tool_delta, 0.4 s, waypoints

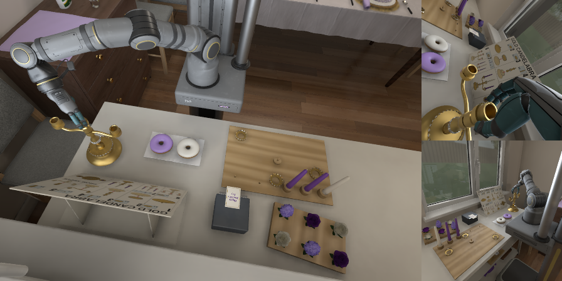R -405 593 427, -1 100 0, 60 0 -80, 39, tips 13 14 105, 18 65 105, 4 65 106. Base. Camera 1597, 4 86 52, 100 -5 0

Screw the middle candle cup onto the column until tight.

R500500501500500503488t500506500i500494500m500493500 B500500500
